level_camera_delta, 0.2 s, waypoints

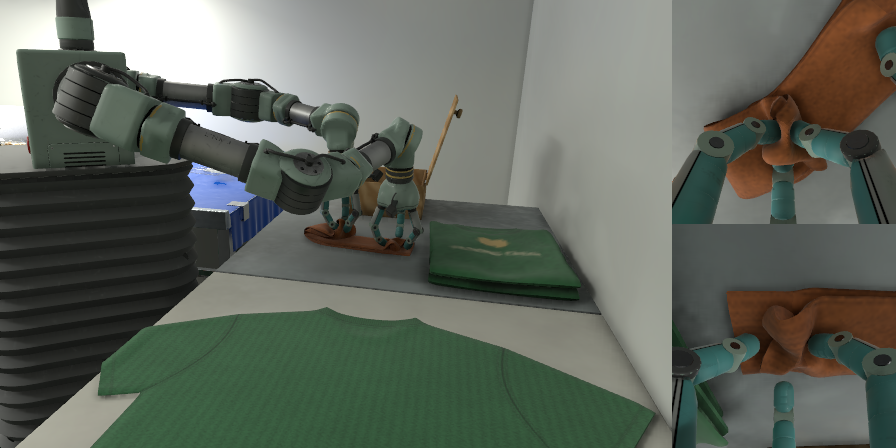R 149 388 1115, 4 98 18, -70 -10 71, 45, tips 0 -31 146, 26 15 147, -26 15 146. L 24 375 1160, 5 100 -1, 74 -4 -67, 6, tips 0 12 146, 10 -4 146, -8 -6 145. Base. Camera 408, 1 30 95, 100 -2 0

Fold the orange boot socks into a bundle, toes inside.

R499502500500501500501t500501500i503500501m500500500 L500501500500501500494t500497498i493502497m505504497 B500500501
